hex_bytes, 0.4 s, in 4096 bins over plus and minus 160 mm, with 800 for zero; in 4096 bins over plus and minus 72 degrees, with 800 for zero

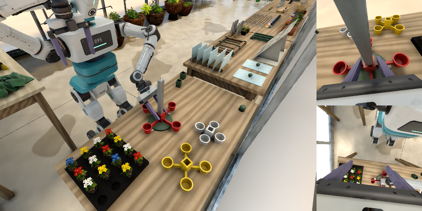R -363 345 685, 0 100 0, 64 0 77, 128. L 19 684 635, 55 71 -45, -64 0 -77, 58. Base. Camera 749, 0 69 72, 100 0 0

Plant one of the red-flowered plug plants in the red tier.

8008008008008008000007917E36297FB8018048CA800800800
